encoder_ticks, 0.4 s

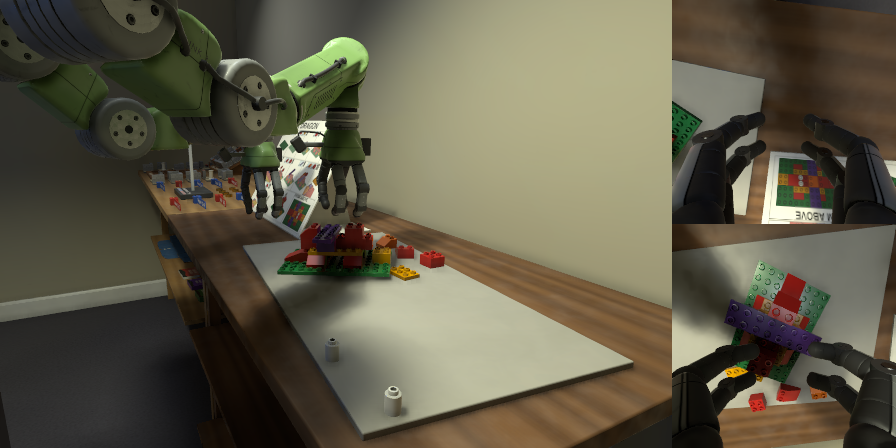R joints -39 26 24 60 124 144 78, 482 136 853, -2 0 -100, 10 100 0, 47, tips 18 -32 131, 18 32 131, -18 32 130, -18 -39 134. L joints 27 -29 64 75 123 144 15, 387 356 825, 0 0 -100, -15 99 0, 42, tips 18 29 146, 18 -29 147, -18 -29 147, -18 29 147. Torso joints 681. Base. Camera 174 -596 1018, 37 90 -23, 93 -38 0
1600,2341,2327,2726,3458,3682,2941,47,18,-32,131,18,32,131,-18,32,130,-18,-39,134,2358,1722,2777,2904,3451,3681,2217,42,18,29,146,18,-29,147,-18,-29,147,-18,29,147,681,0,0,2048

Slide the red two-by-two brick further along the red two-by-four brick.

1650,2397,2251,2711,3468,3655,3153,48,18,-32,131,18,32,130,-18,31,130,-18,-32,131,2359,1722,2776,2904,3452,3680,2217,42,18,29,146,18,-29,146,-18,-29,147,-18,29,147,681,0,0,2048
